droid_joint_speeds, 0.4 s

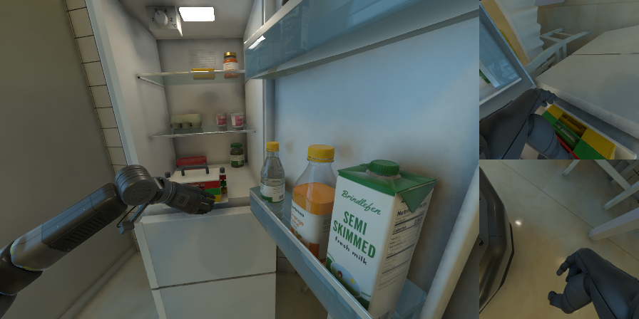R joints 23 36 -108 49 -31 -16 134, 142 -346 268, -42 0 -91, 91 0 -42, 20, tips 15 23 124, 15 71 125, 6 43 74, -10 40 66, -22 39 59. L joints 83 68 -51 108 71 -66 -77, 588 361 1023, 83 40 -39, -18 86 48, 96, tips 15 17 121, 21 -110 122, 4 -111 123, -12 -112 119, -28 -109 99. Torso joints 187. Base. Head 19 9. Camera 164 31 1316, 90 32 -29, 32 -95 -5

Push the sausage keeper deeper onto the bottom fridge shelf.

[0.00, 0.00, 0.00, 0.00, 0.00, 0.00, 0.00, 0.79, 0.000, 0.000, 0.000, 0.000, 0.000, 0.000, 0.000, 0.000, 0.000, 0.000, 0.000, 0.000, 0.000, 0.000, 0.000, -0.26, 0.14, 0.12, -0.01, 0.17, 0.49, 0.40, 0.00, 0.000, 0.000, 0.000, 0.000, 0.000, 0.000, 0.000, 0.000, 0.000, 0.000, 0.000, 0.000, 0.000, 0.000, 0.000, 0.000, 0.000, 0.000, 0.000, 0.00, 0.00]
